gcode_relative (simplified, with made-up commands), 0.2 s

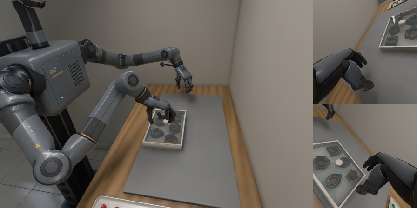R 516 -11 153, 1 -3 -100, 95 32 0, 60, tips 16 8 124, 27 85 125, 6 85 125, -13 40 67. L 575 369 107, 0 0 -100, -77 63 0, 57, tips 17 -9 124, 27 -83 125, 6 -83 125, -13 -40 67. Base. Camera 671 -593 606, -23 82 -53, 97 22 -9

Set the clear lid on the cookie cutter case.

T1 G91 G1 X-0.3 Y-16.4 Z6.1 A0.1 B-0.1 C0.3 S60.9
